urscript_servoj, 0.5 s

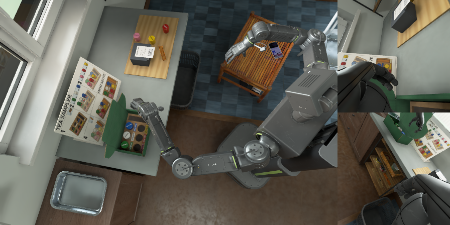R joints 44 60 -38 118 87 -73 -17, 453 -196 945, 0 0 -100, 45 89 0, 81, tips 13 -10 103, 18 89 104, 3 90 105, -11 90 102, -24 88 86. L joints 69 55 -60 80 57 -62 -4, 652 386 963, 14 32 -94, -94 34 -2, 47, tips 12 -9 105, 20 -69 105, 5 -69 105, -8 -34 55, -18 -33 50. Torso joints 680. Base. Camera 192 469 2095, 27 -15 -95, -72 -68 -10
servoj([0.7685, 1.0529, -0.6556, 2.0658, 1.5117, -1.2733, -0.2985]) # right
rq_move(0) # right
set_thumb([0.013, -0.010, 0.103]) # right
set_index([0.018, 0.089, 0.104]) # right
set_middle([0.003, 0.090, 0.105]) # right
set_ring([-0.011, 0.090, 0.102]) # right
set_little([-0.024, 0.088, 0.086]) # right
servoj([1.2113, 0.9609, -1.0386, 1.3939, 1.0012, -1.0826, -0.0614]) # left
rq_move(105) # left
set_thumb([0.012, -0.009, 0.105]) # left
set_index([0.020, -0.069, 0.105]) # left
set_middle([0.005, -0.069, 0.105]) # left
set_ring([-0.008, -0.034, 0.055]) # left
set_little([-0.018, -0.033, 0.050]) # left
set_torso([0.680])
set_base([0.000, 0.000, 0.0000])

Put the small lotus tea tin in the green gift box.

servoj([0.7681, 1.0536, -0.6552, 2.0666, 1.5121, -1.2727, -0.2983]) # right
servoj([1.2246, 0.9464, -1.0374, 1.4059, 0.9929, -1.1120, -0.0376]) # left
rq_move(104) # left
set_middle([0.005, -0.070, 0.105]) # left
set_little([-0.017, -0.033, 0.050]) # left
